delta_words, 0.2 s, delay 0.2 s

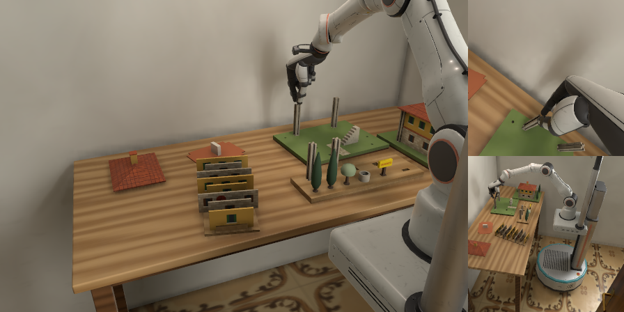R 217 458 1326, 0 100 1, -39 -1 92, 0, tips 22 54 177, 23 79 178, 9 62 106, -15 57 94, -30 55 85. Base. Camera 621, -1 46 89, 100 3 0

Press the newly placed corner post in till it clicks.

R left 1 down 9 away 1 tipaway 0 open 1t500500500i500500500m500500500r501500500l500500500
